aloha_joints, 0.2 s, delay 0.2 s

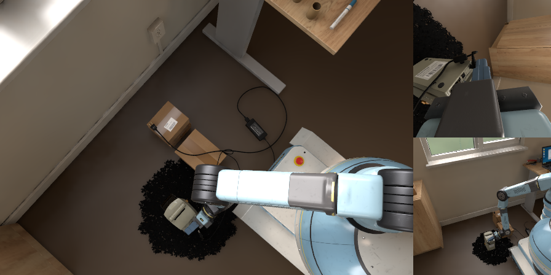R joints -35 116 6 78 -46 -71 -106, 445 456 216, 8 91 -41, 3 40 91, 0. Camera 538 281 1764, 7 -12 -99, -76 -65 2
[-0.619, 2.022, 0.110, 1.368, -0.799, -1.243, -1.846, 0.00]

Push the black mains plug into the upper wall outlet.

[-0.545, 1.974, 0.155, 1.479, -0.769, -1.314, -1.811, 0.16]
